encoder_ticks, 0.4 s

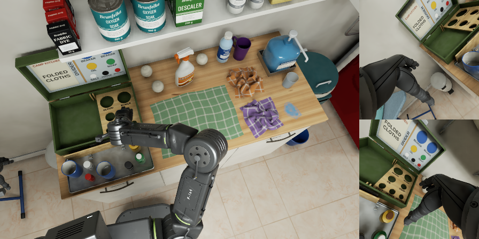R joints 143 24 -129 118 88 -55 89, 487 -65 1167, 0 0 -100, 100 0 0, 81, tips 13 -10 103, 18 89 104, 3 90 105, -11 90 102, -24 88 86. L joints 48 116 -42 135 89 -52 33, 371 382 1138, 0 0 -100, -100 0 0, 81, tips 13 10 103, 18 -89 104, 3 -90 105, -11 -90 102, -24 -88 86. Torso joints 780. Base. Camera 117 -214 2077, 36 -7 -93, -17 -98 1
3673,2323,577,3386,3055,1425,3058,81,13,-10,103,18,89,104,3,90,105,-11,90,102,-24,88,86,2597,3363,1576,3583,3064,1453,2426,81,13,10,103,18,-89,104,3,-90,105,-11,-90,102,-24,-88,86,780,0,0,2048

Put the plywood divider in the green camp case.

3644,2375,590,3409,3015,1445,2992,81,13,-10,103,18,89,104,3,90,105,-11,90,102,-24,88,86,2530,3250,1667,3615,2951,1360,2574,67,13,-1,104,18,-77,105,3,-77,105,-11,-78,102,-24,-79,90,779,0,0,2048
